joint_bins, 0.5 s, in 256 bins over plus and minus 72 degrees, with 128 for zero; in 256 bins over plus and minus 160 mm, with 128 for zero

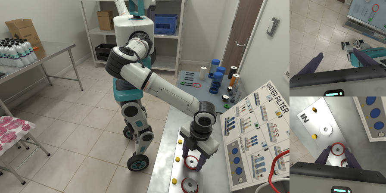R joints 67 118 -95 91 -79 64 -54, 157 -680 53, 0 -1 -100, 40 -92 0, 60. L joints 22 126 21 127 -35 99 -138, 224 298 377, 0 0 -100, 0 -100 0, 128. Torso joints 385. Base. Camera -80 -976 633, 15 79 -59, 98 -20 -3

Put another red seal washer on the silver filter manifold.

128 127 125 127 129 125 128 145 128 128 128 128 128 128 128 255 128 128 128 128
